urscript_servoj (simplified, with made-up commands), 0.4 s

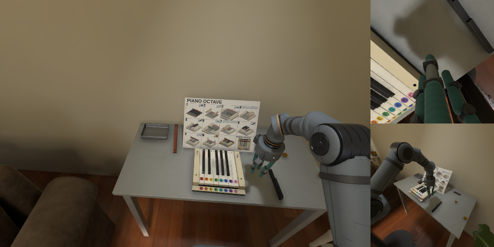R joints 85 -89 44 86 -15 58 -14, 499 -129 96, 1 0 -100, 3 -100 0, 32. Torso joints 736. Base. Camera 23 176 797, 74 6 -67, 8 -100 0
servoj([1.4885, -1.5494, 0.7676, 1.5061, -0.2636, 1.0051, -0.2378])
rq_move(192)
set_torso([0.736])
set_base([0.000, 0.000, 0.0000])

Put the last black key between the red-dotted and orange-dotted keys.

servoj([1.6073, -1.4545, 0.7862, 1.4912, -0.2673, 1.0127, -0.4617])
